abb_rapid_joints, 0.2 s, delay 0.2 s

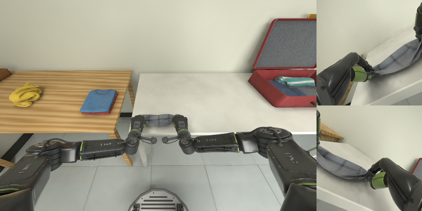R joints 60 34 -109 101 -28 -71 118, 533 -103 34, 61 9 -79, 79 -1 61, 0, tips 15 46 122, 20 57 125, 4 55 124, -13 51 121, -27 53 110. L joints 48 35 -94 101 -32 -67 108, 531 92 35, 61 -8 -79, -79 0 -61, 0, tips 17 -40 125, 23 -52 126, 8 -49 126, -13 -47 122, -28 -49 109. Torso joints 415. Base. Head 0 46. Camera 104 0 625, 69 0 -72, 0 -100 0
T_ROB_R: MoveAbsJ [59.7,34.4,-109.1,101.4,-27.7,-71.2,118.4], vmax, fine, tool0;
T_ROB_R: g_MoveTo 0.0;
T_ROB_R: Set_thumb [15.1,46.1,121.7];
T_ROB_R: Set_index [19.9,57.1,125.4];
T_ROB_R: Set_middle [4.5,54.6,124.1];
T_ROB_R: Set_ring [-12.7,50.8,121.5];
T_ROB_R: Set_little [-27.1,52.5,109.6];
T_ROB_L: MoveAbsJ [48.1,34.7,-93.7,101.2,-31.5,-67.2,107.7], vmax, fine, tool0;
T_ROB_L: g_MoveTo 0.0;
T_ROB_L: Set_thumb [17.1,-40.4,125.5];
T_ROB_L: Set_index [22.6,-52.0,126.2];
T_ROB_L: Set_middle [7.7,-49.3,125.6];
T_ROB_L: Set_ring [-12.6,-47.2,121.7];
T_ROB_L: Set_little [-27.9,-49.3,109.4];
Set_torso [414.6];
Set_base [0.0,0.0,0.0];
Set_head [0.0,45.9];

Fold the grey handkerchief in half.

T_ROB_R: MoveAbsJ [57.3,34.6,-109.9,102.6,-30.4,-73.6,119.2], vmax, fine, tool0;
T_ROB_R: g_MoveTo 0.5;
T_ROB_R: Set_thumb [18.9,72.8,106.4];
T_ROB_R: Set_index [19.4,37.4,116.8];
T_ROB_R: Set_middle [4.9,47.2,120.6];
T_ROB_R: Set_little [-27.0,52.5,109.6];
T_ROB_L: MoveAbsJ [45.8,35.1,-94.7,102.5,-34.3,-69.1,108.7], vmax, fine, tool0;
T_ROB_L: Set_thumb [20.0,-80.2,103.5];
T_ROB_L: Set_index [18.5,-28.3,114.2];
T_ROB_L: Set_middle [5.2,-38.8,120.1];
T_ROB_L: Set_ring [-12.6,-47.4,121.7];
T_ROB_L: Set_little [-27.8,-49.5,109.4];
Set_base [-0.2,0.0,0.0];
Set_head [0.0,45.8];
